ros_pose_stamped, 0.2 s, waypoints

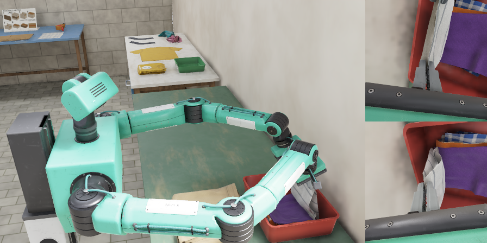R 829 -95 180, 40 27 -88, -90 -5 -42, 4. L 821 20 181, 42 -12 -90, -91 -4 -42, 4. Base. Camera 242 -1055 968, 11 89 -45, 99 -14 -3
right_pose: {position: {x: 0.8285, y: -0.0949, z: 0.1803}, orientation: {x: -0.722, y: 0.647, z: -0.061, w: 0.239}}
right_gripper: {position: 0.0036}
left_pose: {position: {x: 0.8214, y: 0.0198, z: 0.1811}, orientation: {x: -0.695, y: 0.683, z: -0.195, w: 0.109}}
left_gripper: {position: 0.0036}
base: {forward: 0.0000, left: 0.0000, turn_left: 0.000}

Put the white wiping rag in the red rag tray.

right_pose: {position: {x: 0.7974, y: -0.1006, z: 0.1503}, orientation: {x: -0.721, y: 0.652, z: -0.048, w: 0.227}}
right_gripper: {position: 0.0021}
left_pose: {position: {x: 0.7917, y: 0.0240, z: 0.1511}, orientation: {x: -0.696, y: 0.686, z: -0.187, w: 0.101}}
left_gripper: {position: 0.0018}
base: {forward: 0.0000, left: -0.0004, turn_left: 0.000}
